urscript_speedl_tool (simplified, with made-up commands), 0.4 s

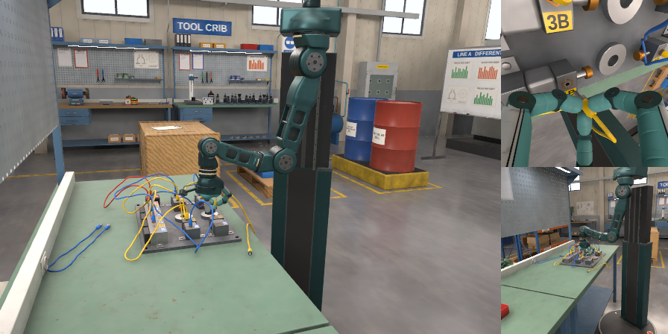R -117 473 1307, 13 84 53, 22 -55 81, 10, tips 0 -12 135, 12 7 136, -12 7 136. Base. Camera 1414, 1 24 97, 100 -2 0

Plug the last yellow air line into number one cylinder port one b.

speedl(in_tool([0.000, -0.016, 0.015, 0.00, -0.05, -0.03]), a=5)
rq_move(255)
set_thumb([0.000, 0.000, 0.000])
set_index([0.000, 0.000, 0.000])
set_middle([-0.002, 0.000, 0.000])
set_base([0.000, 0.000, 0.000])
